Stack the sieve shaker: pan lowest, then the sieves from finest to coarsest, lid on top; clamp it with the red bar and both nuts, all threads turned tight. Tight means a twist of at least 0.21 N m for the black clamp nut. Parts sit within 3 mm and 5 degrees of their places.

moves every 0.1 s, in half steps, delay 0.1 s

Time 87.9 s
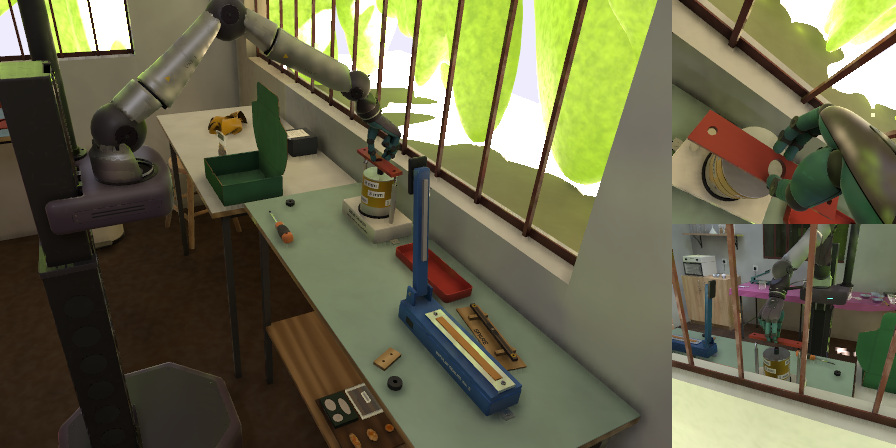C530 R540648602493600497589507544023t515527624i523566625m506566625r490543556l478542551e442554570

R504518514
R502518502t503518495i499494499m500492497
R500518498
R500516496
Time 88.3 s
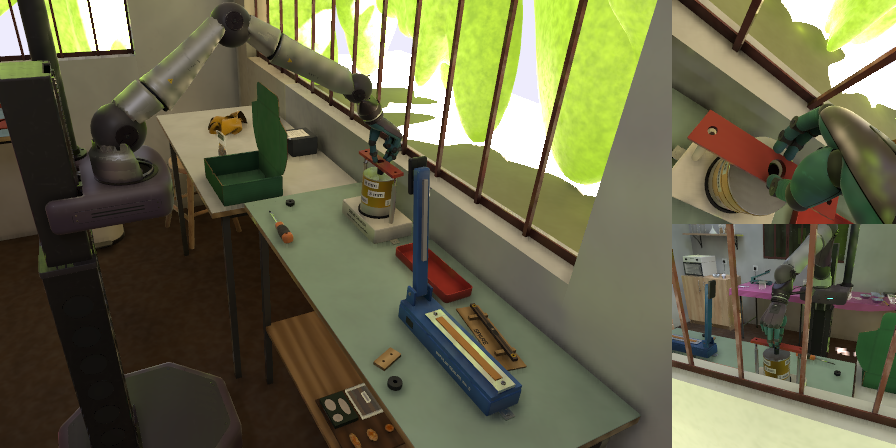C530 R541651605494600497589507544023t515527624i523566625m506566625r490543556l478542551e443558573

R498510498t502517495i499493498
hold
hold
hold
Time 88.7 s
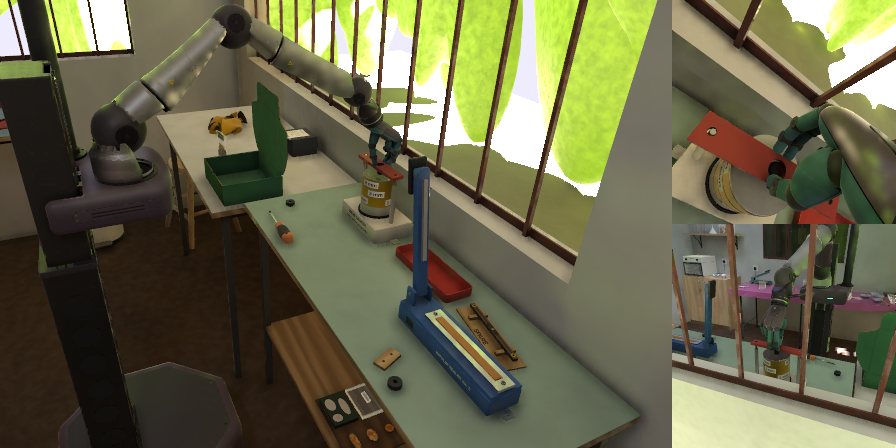C530 R541653605493600497589507544023t514527624i523565625m506565625r490543556l478542551e444559573

hold
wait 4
R498508496
R498518496
R498528496
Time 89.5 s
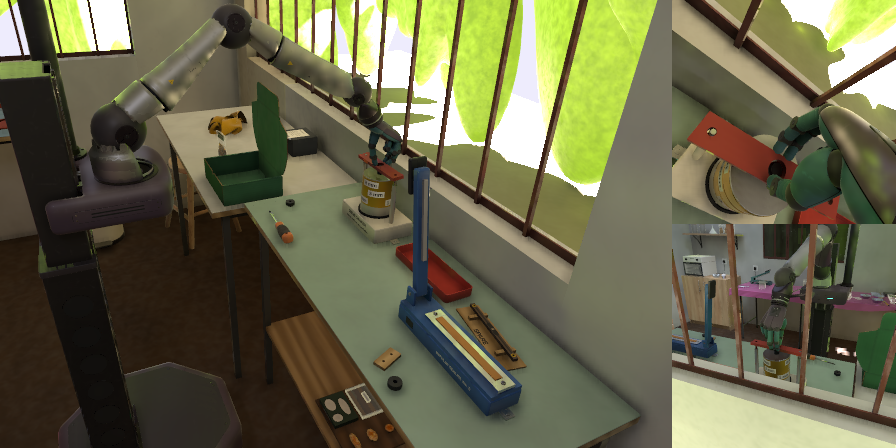C530 R541653605494600497589507544023t514527624i523565625m506565625r490543556l478542551e444559573

R500528498
R500520498
hold
R498504498
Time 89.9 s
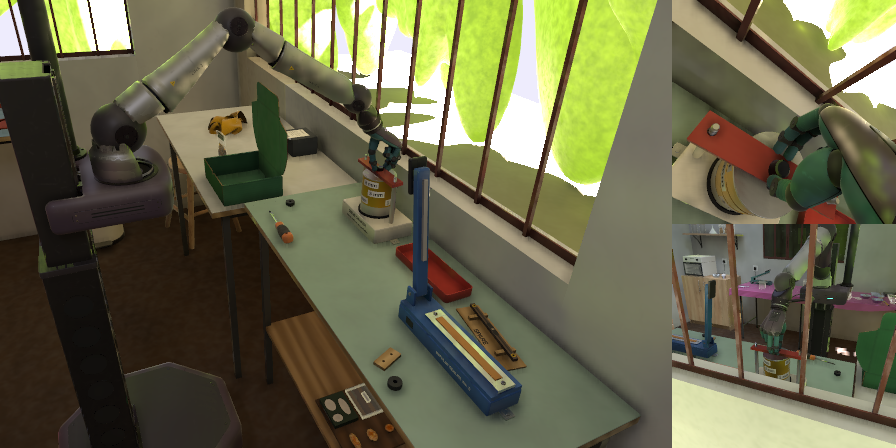C530 R541657605494600497590507544023t514527624i523565625m506565625r490543556l478542551e445561573

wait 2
Rt501509498i500497499m500496499
Rt501500500i500499500m500499500
Rt500498500i500502500m500502500
Rt500496500i500504500m500504500
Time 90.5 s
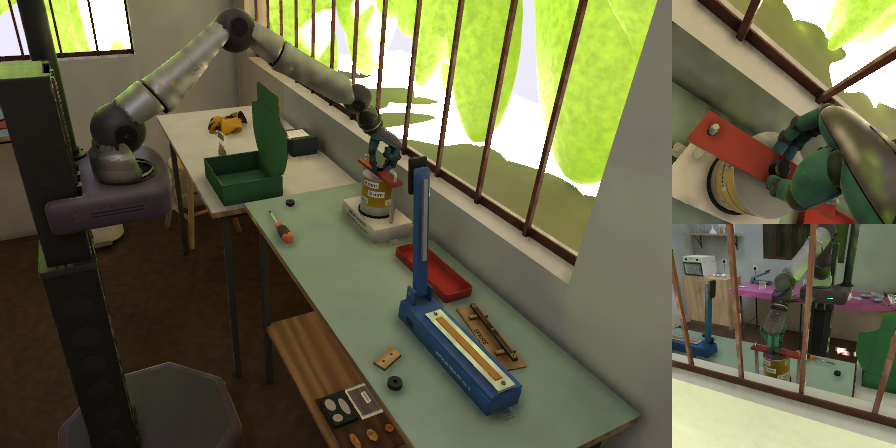C530 R541657605493600497590507544024t514526624i523565625m506566625r490543556l478542551e446561573

Rt500489500i500512500m500511500r500499502l500499501
Rt501487500i500510500m500511500r500497503l501497503
Rt501486500r500499505l501498505
Rt501490500i500502500r500499503l500499503
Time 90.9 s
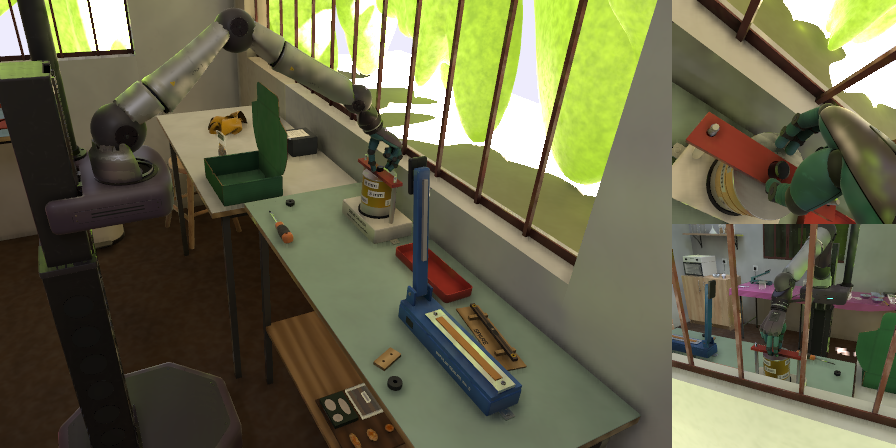C530 R541658605494600497590507544041t514519624i523575625m506575625r490542558l478540552e446561573

Rt500499500r500500502l500500502
Rt500504500r500500504l500500502
hold
hold
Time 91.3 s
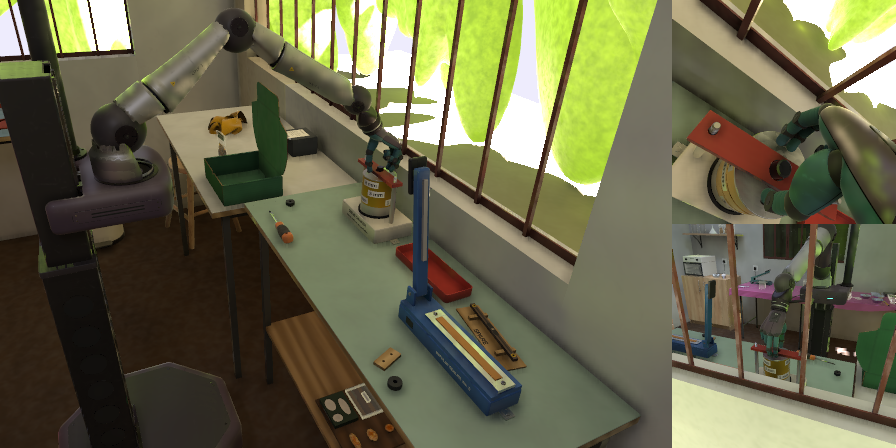C530 R541658605494600497590507544050t515513624i523577625m506578625r490541562l478539556e446561573

Rr500500502l501500502
hold
Rr500499501
Rr500499501l500500501
R498496498t500504500i500497500m500496500
R498484498t500505500i500499500m500498500
R496466498t500503500i500498500m500497500e488490504
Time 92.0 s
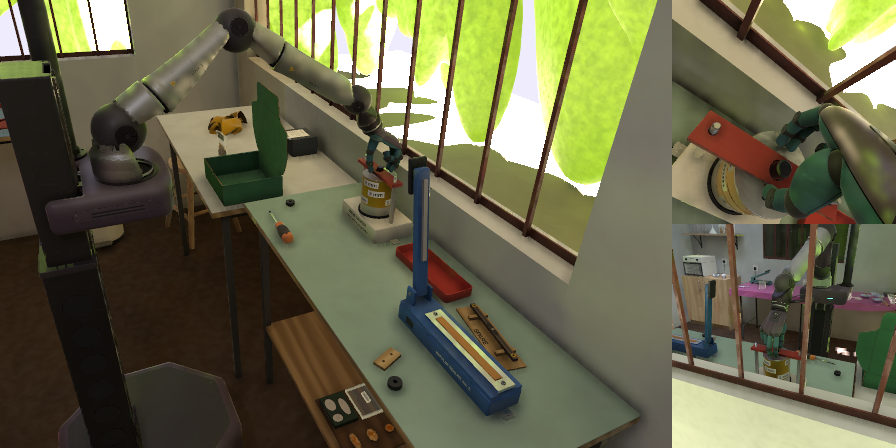C530 R541658605494600497589507544046t515516624i523577625m506578625r490540566l479539559e446561573

R490446498t500504500i500498500m500498500r500500499e478478505
R480432499500502500500t500499500i500501500m500501500r499500500
R452436498t500505499i500498500m500498499r500500499l500500499
R422446501498506500500t500499500i501500500m500499500r500500501l500500501
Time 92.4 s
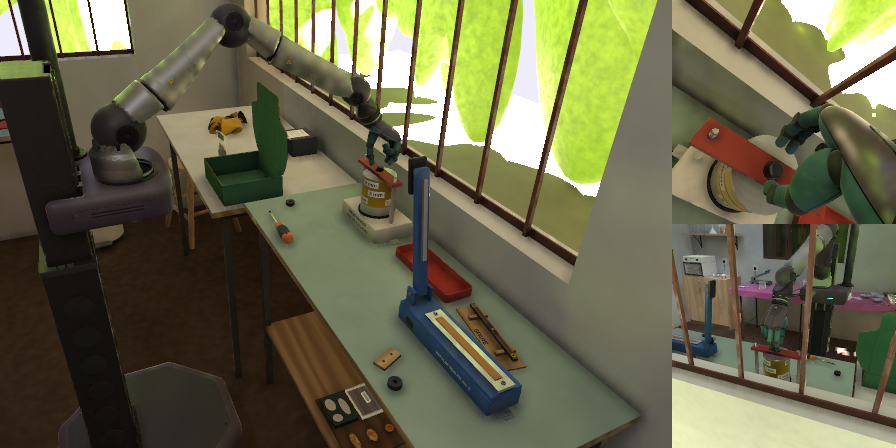C530 R539651605494600497590507544039t515520624i523574625m506575625r490540566l479539559e442557574

R392462502496506498500m500499501
R374474502496508496500l500500501
R364488501496506496500
R362496499496506498500
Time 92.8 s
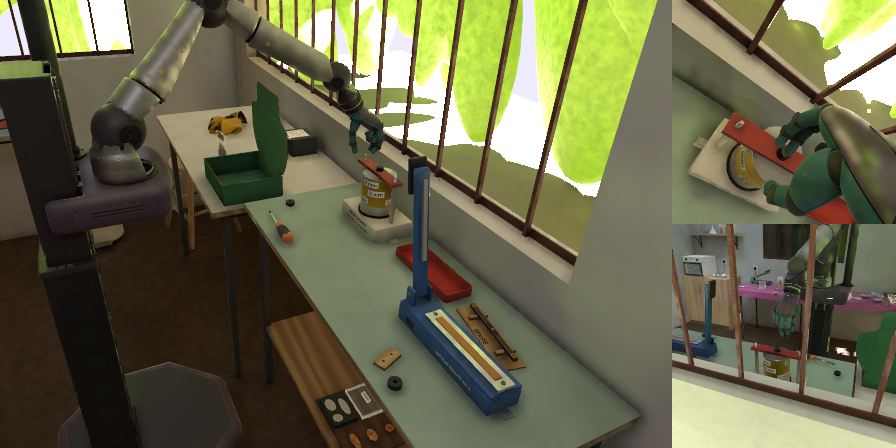C530 R525644606495600496591507541039t515520624i524574625m506574626r490540567l478539560e429546575

R362506499498506498500
R364510499498506500500
R364516497
R364518495500504500500
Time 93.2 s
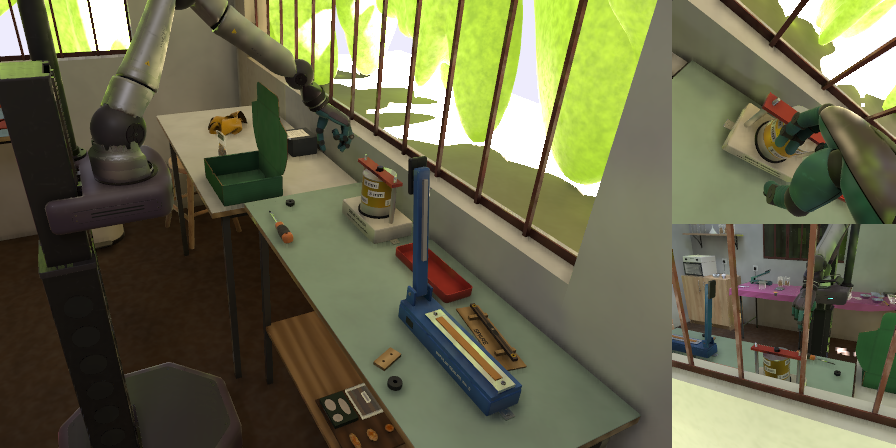C530 R502644606496600495593505537039t515520624i524574625m506574626r490540567l478539560e412538575

R364522491
R364522489502502500500
R364524489502500500500
R366522489504500500500
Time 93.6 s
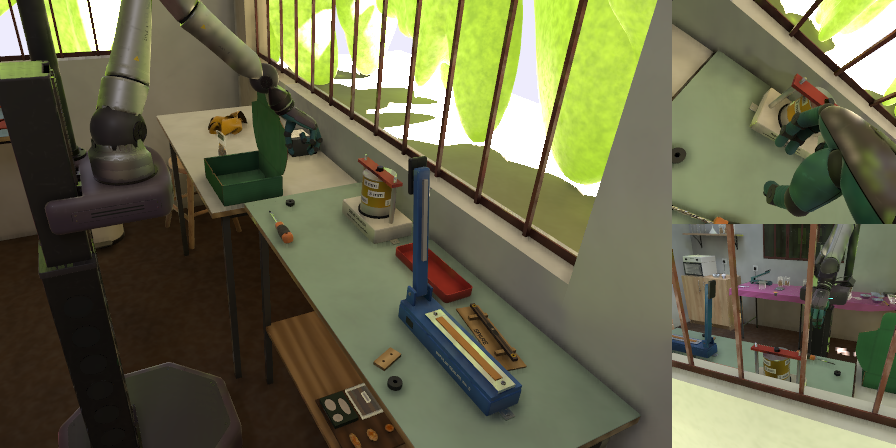C530 R482647606497600495593505536039t515520624i524574625m506574626r490540567l478539560e397533574

R370522489504500502500
R379520486506500502500
R402518487
R428512491
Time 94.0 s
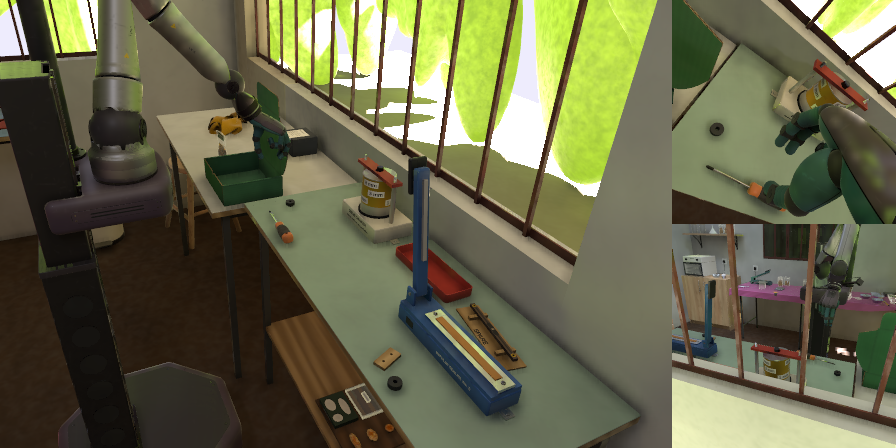C530 R458651604497600498593504536039t515520624i524574625m506574626r490540567l478539560e383531571

R458506493
hold
hold
R500500498
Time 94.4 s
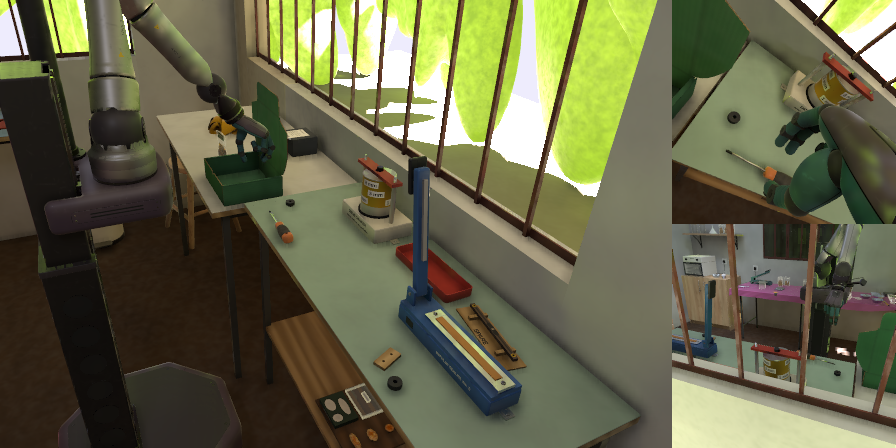C530 R449653603496600499593504536039t515520624i524574625m506574626r490540567l478539560e376531570

hold
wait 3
R502500498
hold
hold
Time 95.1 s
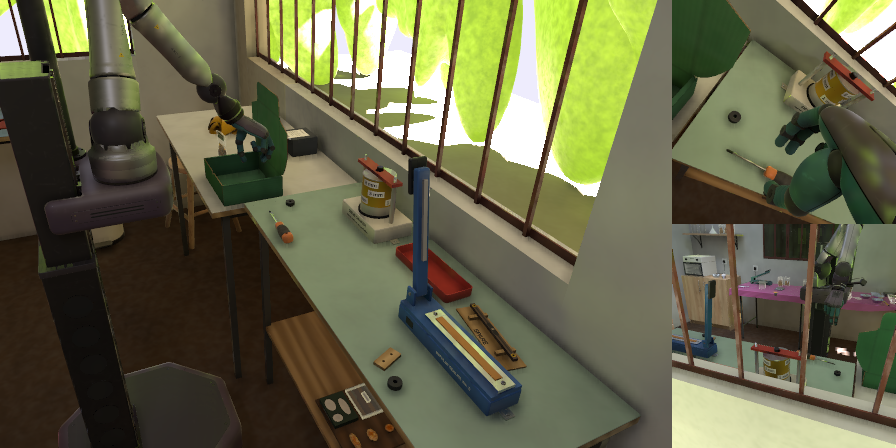C530 R449653603496600499593504536039t515520624i524574625m506574626r490540567l478539560e376531570

hold
hold
B502497500
B509489500
B519478501
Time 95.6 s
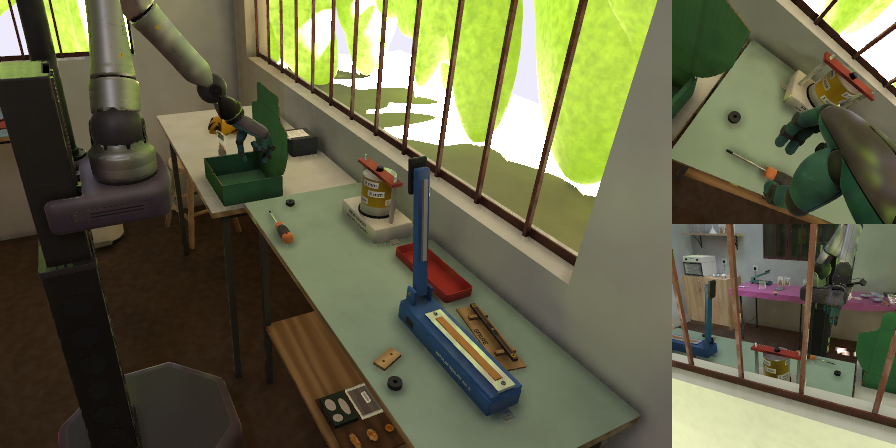C530 R449653603496600499593504536039t515520624i524574625m506574626r490540567l478539560e377531570

B529466501
B536458501
B540454501
B539455501
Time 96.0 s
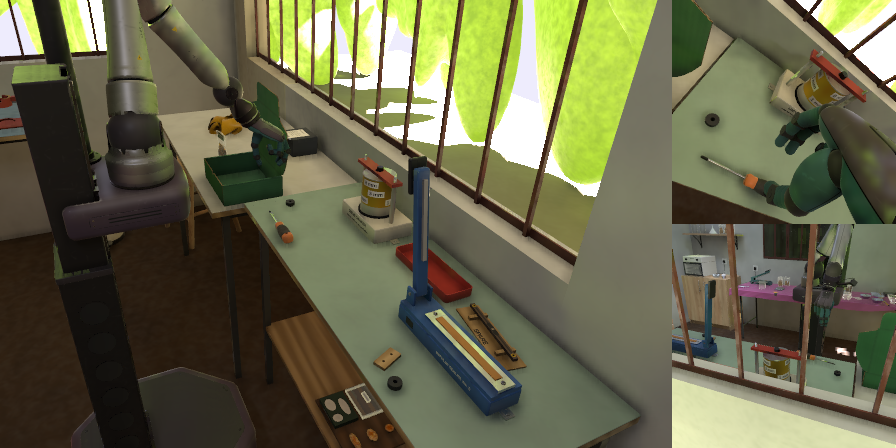C530 R463653597496600499593504536039t515520624i524574625m506574626r490540567l478539560e392531563

B535460501
B528468500
B519479500
B508490500
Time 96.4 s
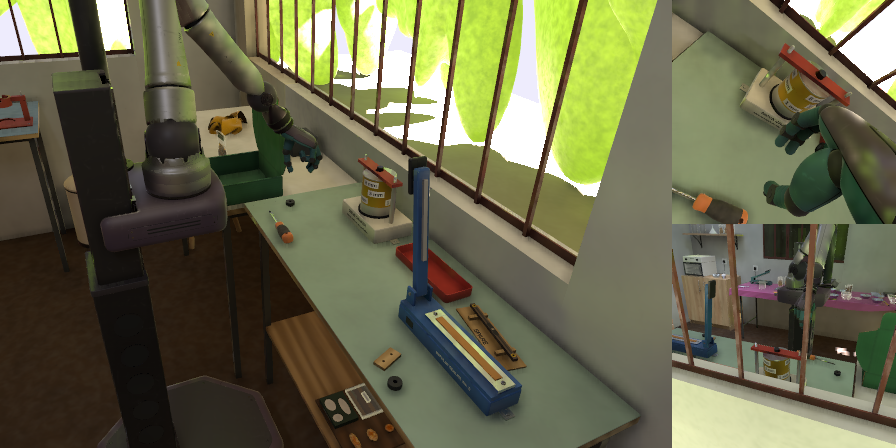C530 R485653588496600499593504536039t515520624i524574625m506574626r490540567l478539560e412531555

hold
hold
hold
hold
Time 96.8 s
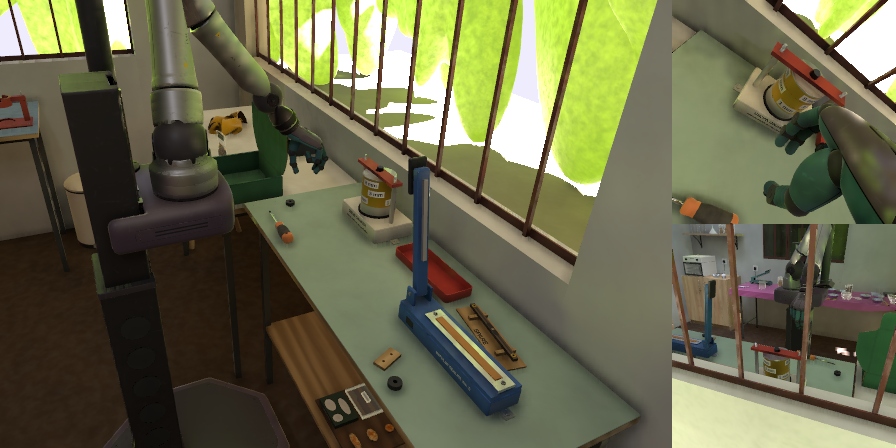C530 R487653587496600499593504536039t515520624i524574625m506574626r490540567l478539560e414531553

hold
hold
hold
hold
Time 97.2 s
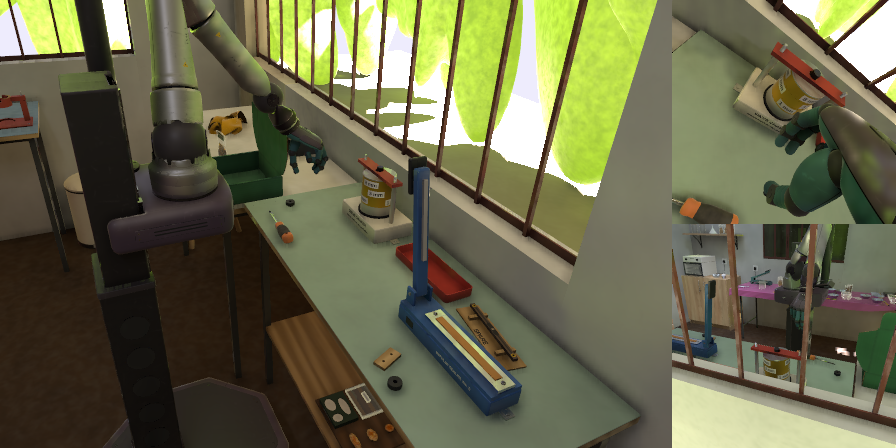C530 R487653587496600499593504536039t515520624i524574625m506574626r490540567l478539560e415531553

R490512516500502498500
R481526535498504498500
R466546563498506496500
R456560579498508496500
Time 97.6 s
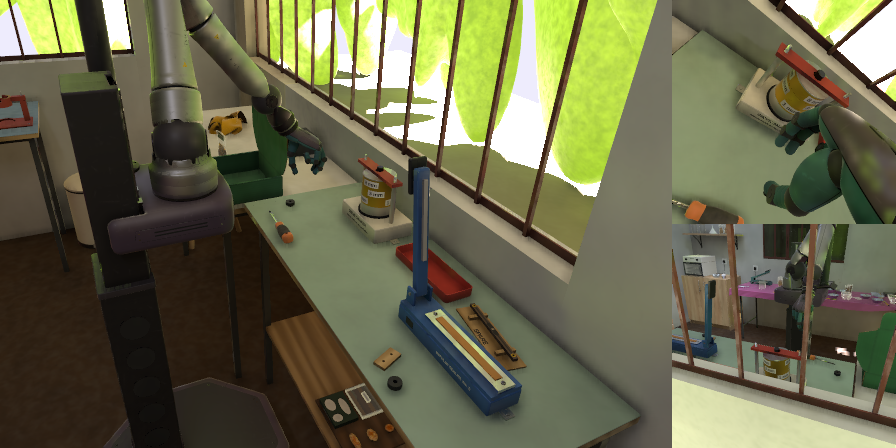C530 R486655591497600498594504535039t515520624i524574625m506574626r490540567l478539560e413533556

R451572590500508496500
R449578590500508496500
R447582588502506498500
R448586584504506498500
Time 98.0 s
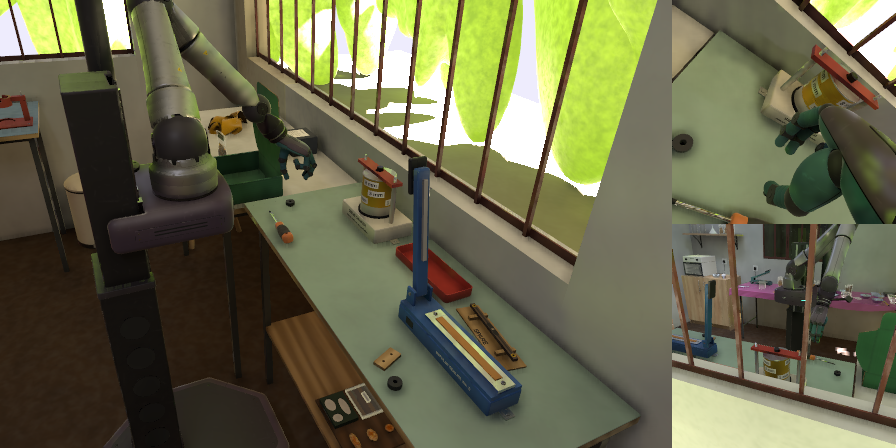C530 R478667605499600497595502531039t515520624i524574625m506574626r490540567l478539560e399548571

R458586579506504498500
R470584573
R486568558
R495552542502500500500
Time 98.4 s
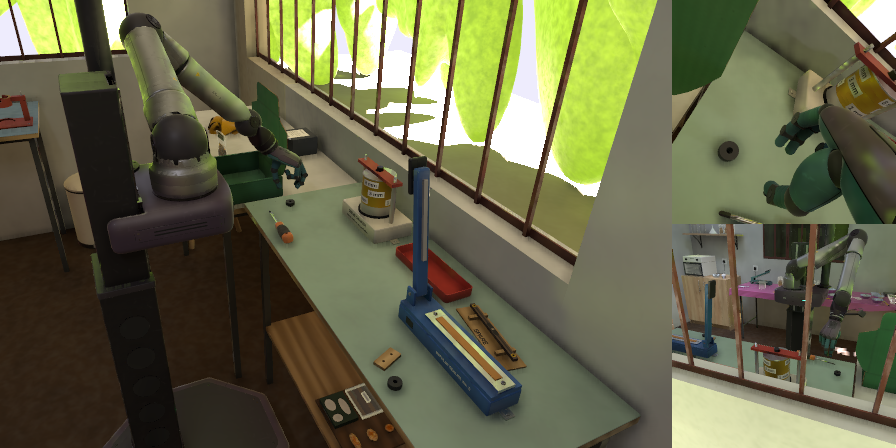C530 R471681619500600499596500529039t515520624i524574625m506574626r490540567l478539560e388567581

R501530524
hold
hold
hold
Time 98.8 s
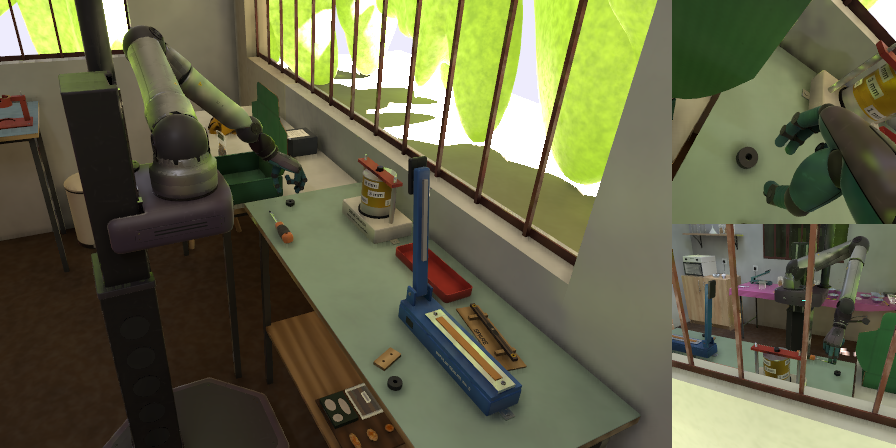C530 R471687623500600500596500529039t515520624i524574625m506574626r490540567l478539560e388574584

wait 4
R502496498
hold
hold
hold
R500518510
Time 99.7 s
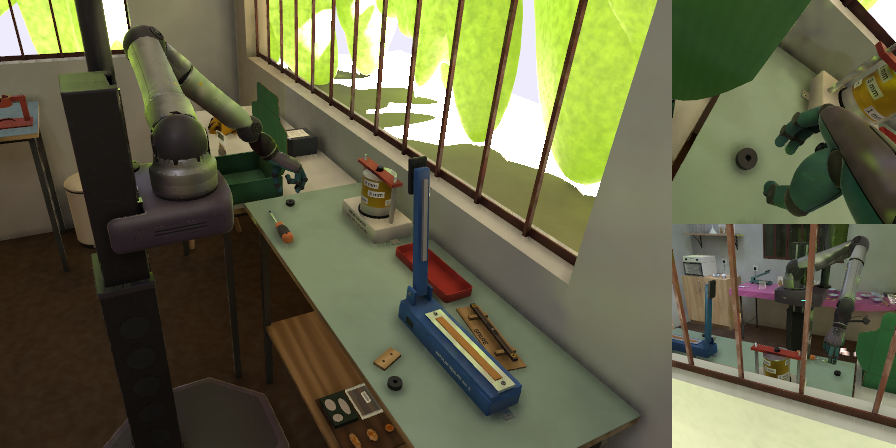C530 R471686623500600500596500529039t515520624i524574625m506574626r490540567l478539560e388574584

R503536522
R503556532
R503562532
R501558522
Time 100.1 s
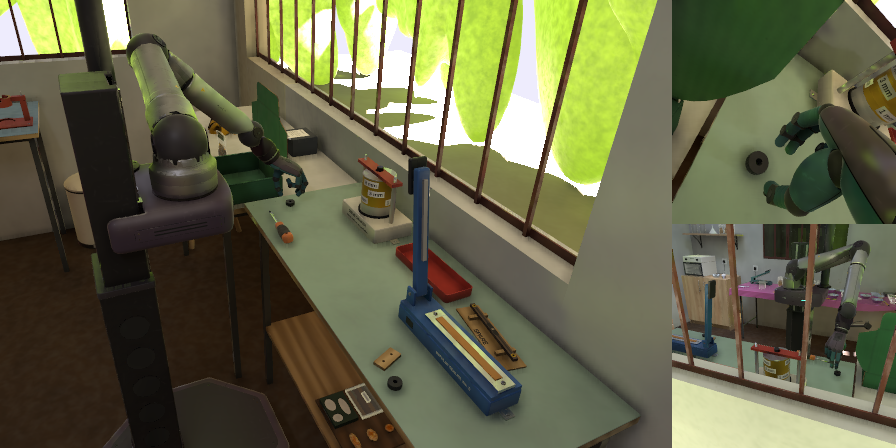C530 R472692627500600500596500529039t515520624i524574625m506574626r490540567l478539560e388579587

R500548512
R500530504
hold
hold
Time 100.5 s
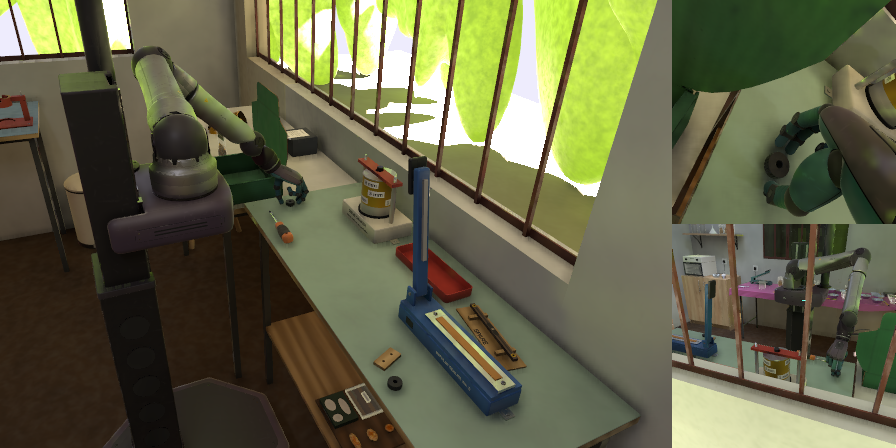C530 R472700629500600500596500529039t515520624i524574625m506574626r490540567l478539560e389587590

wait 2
Rt500504501i500496501m500494500
hold
Rt500504500i500495500m500494499
Rt500505500i500494500m500494500
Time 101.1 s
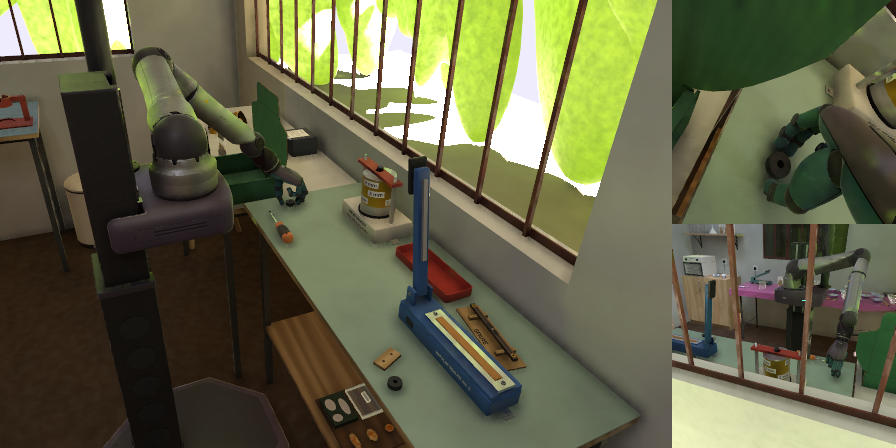C530 R472700630500600500596500529033t515522625i524572626m506570626r490540567l478539560e389588590

Rt500505500i500494500m500494500
Ri500494500m500495500
Rt499500500i499494500m500499500
Ri499494499m500500499
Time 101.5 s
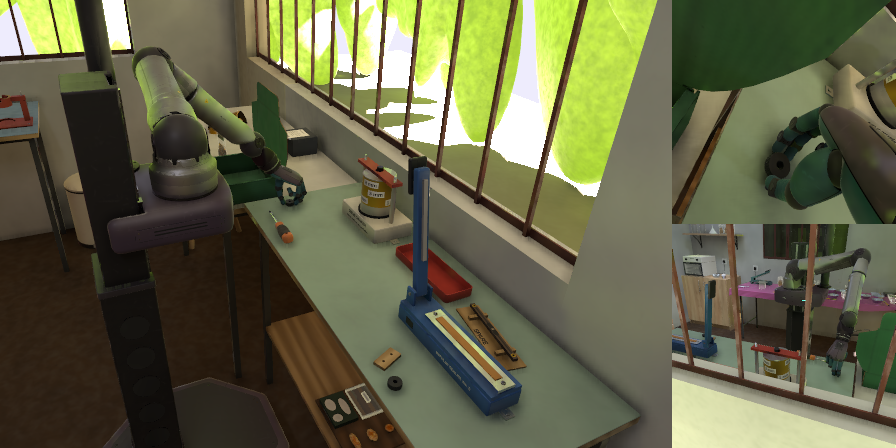C530 R472700630500600500596500529024t516526625i524565626m506565626r490540567l478539560e389588590

Rt500506499i499498500m500497499r500500499
Rt501513497i499497499m500494498r500500497l501500498
Rt502513497
Rt502513497i500495498m500494498r500500497l501501497
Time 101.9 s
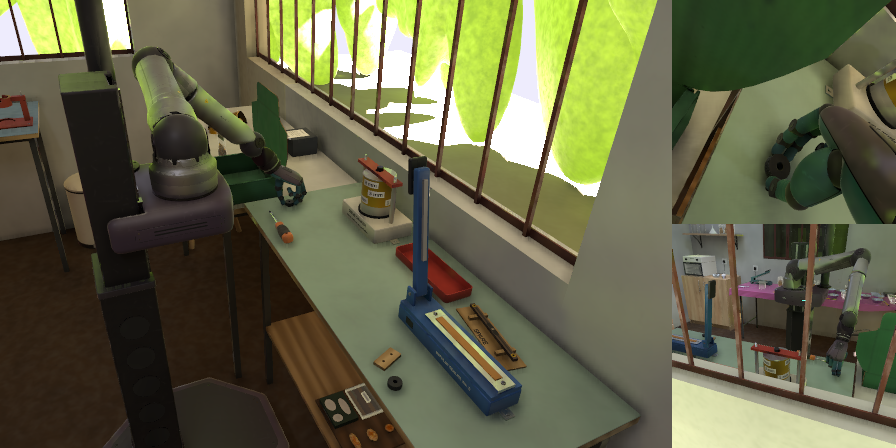C530 R472700630500600500596500529022t515526625i523563626m506564626r490540566l478539560e389588590

Rr500500497
Rt501513497i499494498m500493497r500500497l501500497
Rr500500497l500500498
Rr500500497l500500498
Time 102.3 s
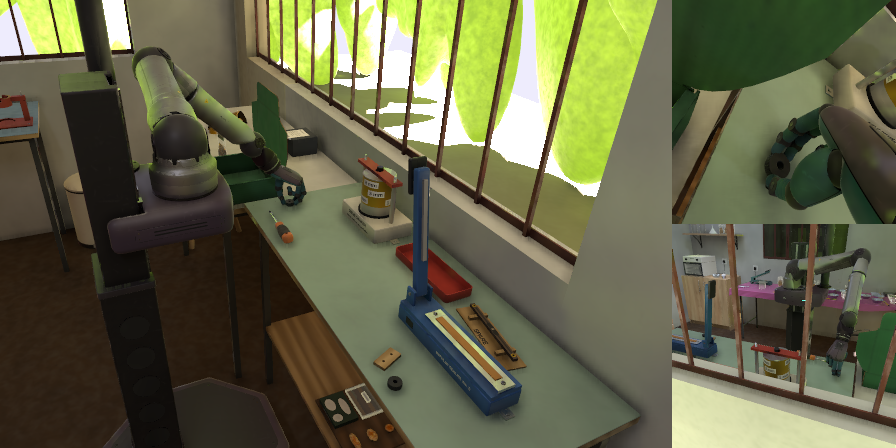C530 R472700630500600500596500529021t516527625i524563625m507564626r490540562l479540556e389588590

Rr500500497l500500498
Rt501514496l500501498
R500494498i499494498r500501498l500501498
R502472498t501515496m499493497l500501498
R504442500500498500500i499493498
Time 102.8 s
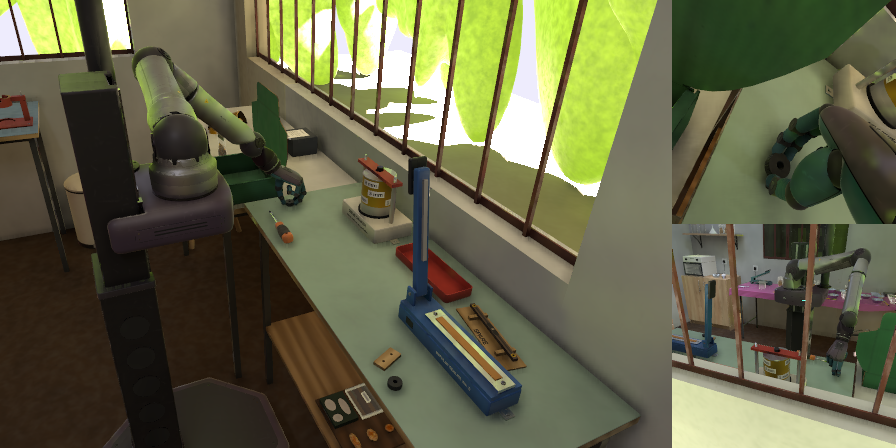C530 R472700630500600500596500529021t516527624i524563625m507564625r490540558l479541553e389588590

R510404502498490498500m499492497r499501499l500501499
R518378505494480498500t501515496l500501499
R526362509492470496500r500501499
R536358511490464496500
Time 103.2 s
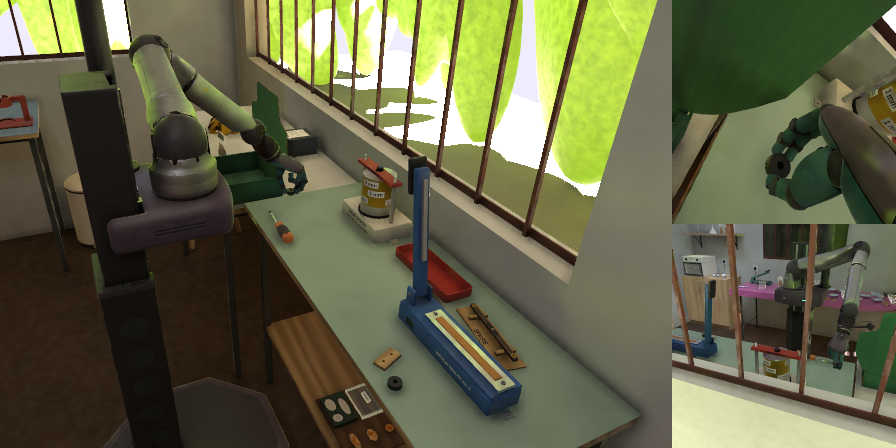C530 R473688630501600499594500533021t516527624i524563625m506563625r490541557l478542551e390577587

R542360513490460494500r500502499e557386454
R550364512490458494500e571390450
R560368512492454496500e588392445
R570374512496454498500e612392437
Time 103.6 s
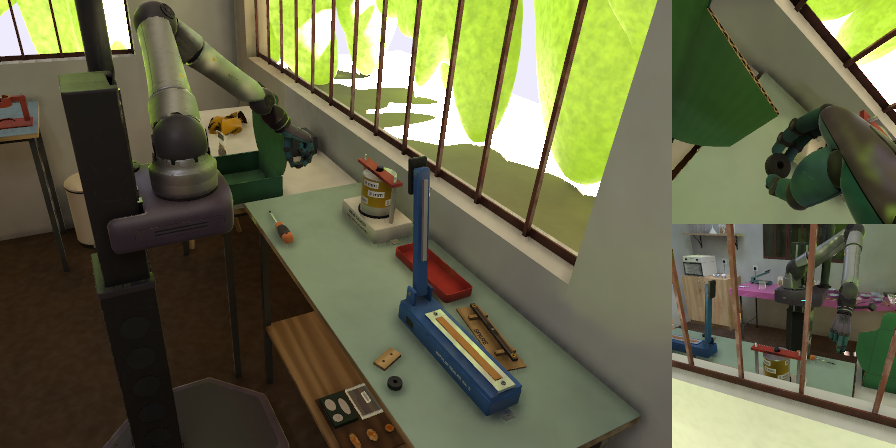C530 R480665632504600493585500552021t516527624i524563625m505563625r490543556l478542551e399558580

R582382510500452500500
R592390507502450500500
R598404503504450502500
R600418499504450504500t500516496
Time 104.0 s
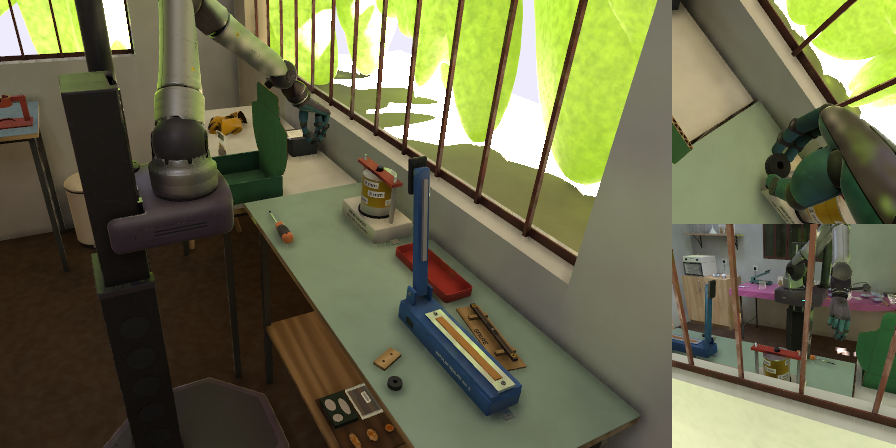C530 R492646635506600493568501573021t516527624i524563625m505563625r490543556l478542551e420540568

R596434495504450506500t500517496i499492498m500492497
R592446491504450506500
R586460487504450506500
R582470484504450506500e609518463
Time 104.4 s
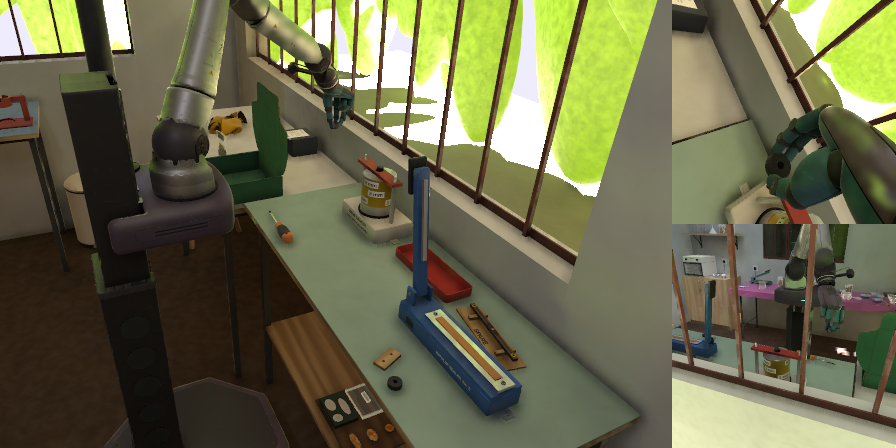C530 R506635635505600496548501588021t515527625i524563625m506564625r490543556l478542551e445534556

R575482482504450506500e599526473
R571488480504450506500e591534481
R565494478502450504500
R561498476502450504500
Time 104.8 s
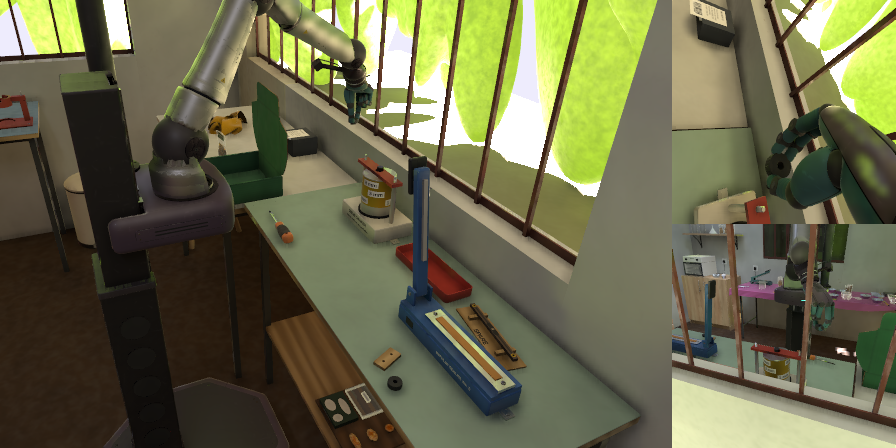C530 R521630633503600499517501598020t514527625i524563626m506564625r490543556l478542551e462538551

R557502476502450502500t502517495
R553508474500450502500
R551512474500450502500
R547514475500450502500
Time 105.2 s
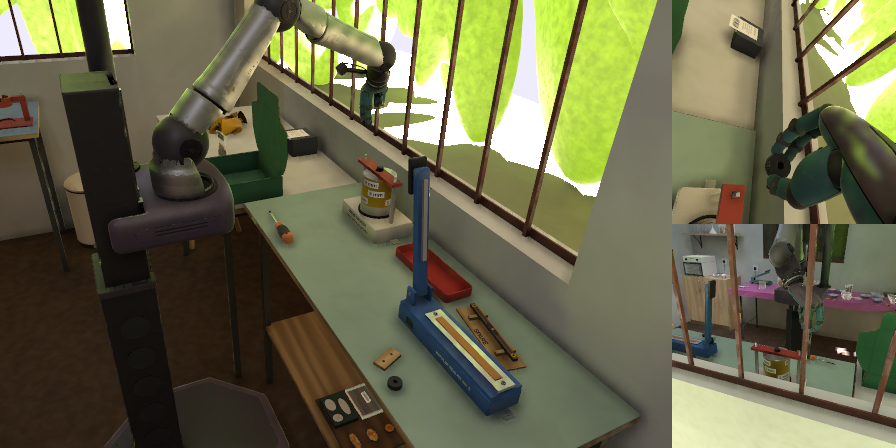C530 R531631630501600500489500599020t515527625i524563626m506564625r490543556l478542551e475545549

R543518475500450502500
R537522475500450502500
R529528475500452502500
R519532477500456502500
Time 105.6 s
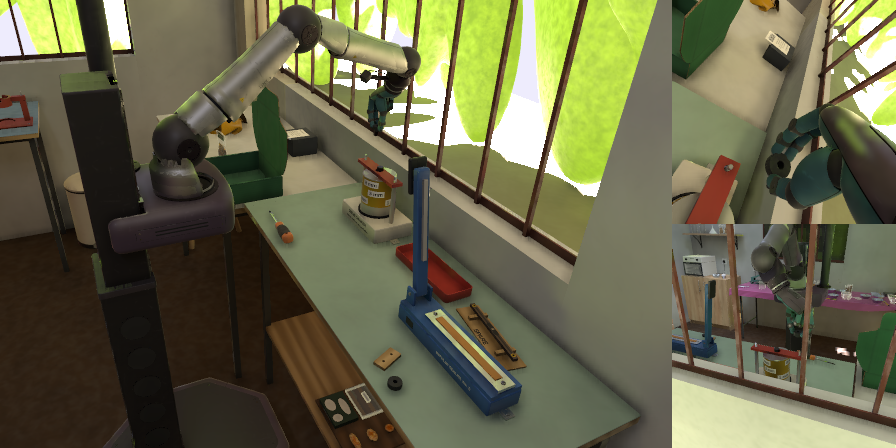C530 R538634626500600500461500592020t515528625i524563626m506564625r490543556l478542551e486556550

R507534482500468500500
R496532488500478500500
R490522494
hold
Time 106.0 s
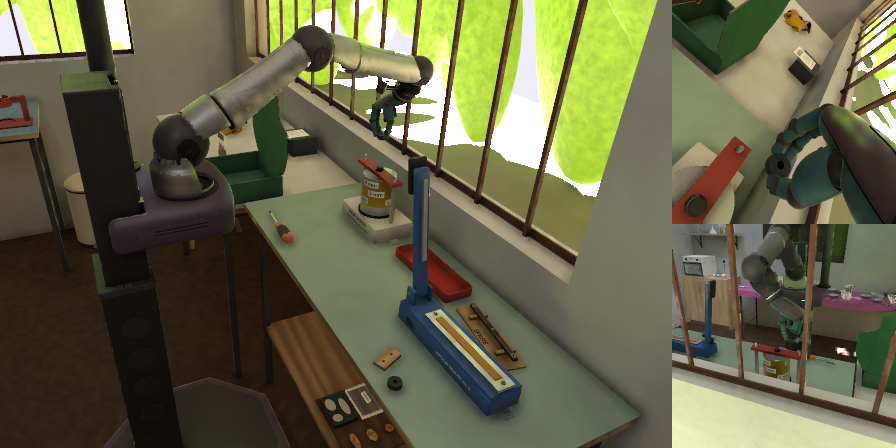C530 R541639623500600500444500583020t515528625i524563626m506564625r490543556l478542551e491565551

R496502498500498500500
hold
Rt503516495i498492497m500491496
R498498496
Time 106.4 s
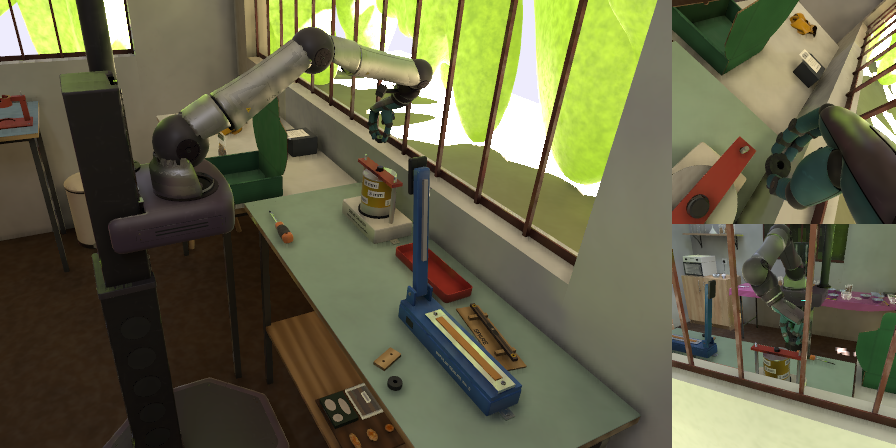C530 R540641623500600500440500580020t515528625i524563626m506564625r490543556l478542551e492566552

R488506496
R472518495
R456530497
R446536498
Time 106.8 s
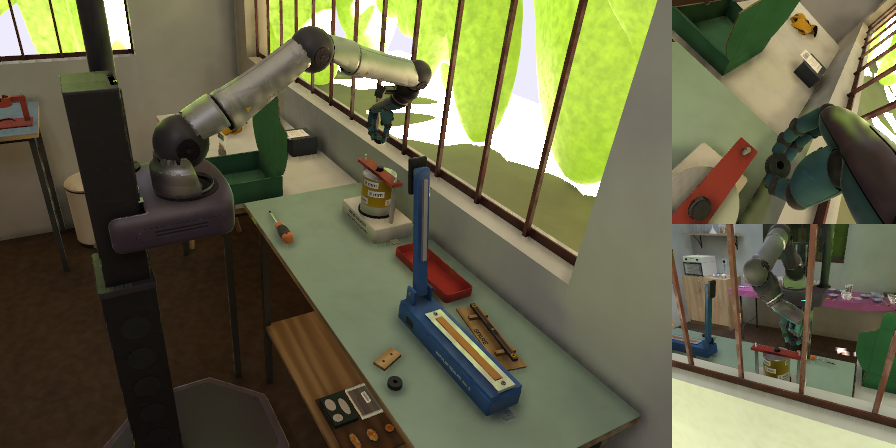C530 R539642623500600500440500580021t516527624i523563625m506563625r490543556l478542551e491565551

R452538497
R468534497
R484526496t500517496
R494520496
